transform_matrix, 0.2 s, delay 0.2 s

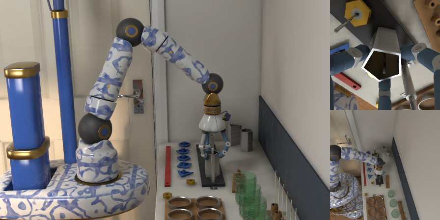R 451 91 93, -1 0 -100, 33 -95 -1, 44, tips 0 -31 146, 26 14 146, -26 14 146. Base. Camera 326 -1632 720, -2 97 -26, 100 1 -3
matrix: 0.945 0.327 -0.013 0.451 0.327 -0.945 0.003 0.091 -0.011 -0.007 -1.000 0.093; gripper: 0.044; thumb: 0.000 -0.031 0.146; index: 0.026 0.014 0.146; middle: -0.026 0.014 0.146
base: 0.000 0.000 0.000

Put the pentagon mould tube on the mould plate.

gripper: 0.049; thumb: 0.000 -0.034 0.147; index: 0.028 0.016 0.146; middle: -0.029 0.016 0.147
